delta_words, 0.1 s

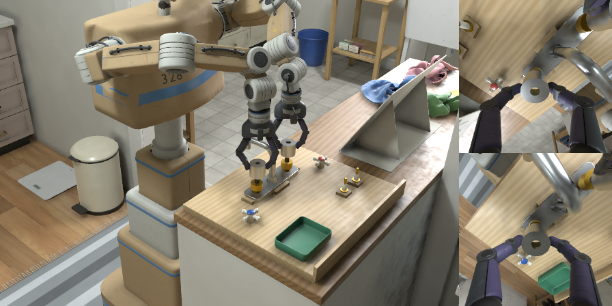R 82 828 1285, 0 100 0, 100 0 8, 38, tips 0 -27 146, 0 28 146. L 180 828 1399, 1 100 -1, -100 1 -8, 38, tips 0 27 146, 0 -28 146. Base. Camera 960, 0 52 85, 100 0 0

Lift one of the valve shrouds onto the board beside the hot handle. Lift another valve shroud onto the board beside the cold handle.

R left 18 up 21 near 13 tipaway 0 close 15t500517495i500475492 L right 11 up 21 away 19 tipaway 0 close 15t500484494i500526492 B500500500
